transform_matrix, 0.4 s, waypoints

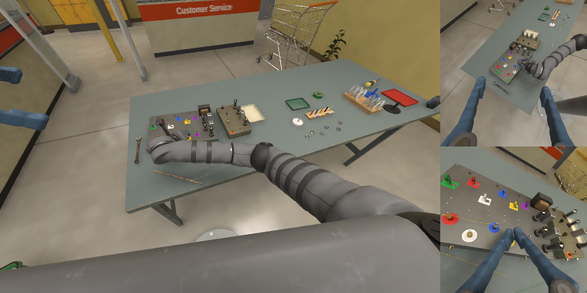R 589 98 77, 79 -17 -59, 23 -81 55, 1. L 378 329 451, 53 -43 -73, -79 -57 -24, 124. Camera 93 -9 618, 59 -7 -80, -12 -99 0
right matrix: 0.567 0.226 0.792 0.589 0.565 -0.806 -0.174 0.098 0.599 0.546 -0.585 0.077; gripper: 0.001
left matrix: 0.316 -0.786 0.531 0.378 -0.701 -0.571 -0.428 0.329 0.640 -0.237 -0.731 0.451; gripper: 0.124

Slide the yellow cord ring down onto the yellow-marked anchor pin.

right matrix: 0.572 0.231 0.787 0.589 0.564 -0.807 -0.174 0.098 0.595 0.543 -0.592 0.074; gripper: 0.016
left matrix: 0.316 -0.786 0.532 0.378 -0.701 -0.571 -0.428 0.329 0.640 -0.237 -0.731 0.451
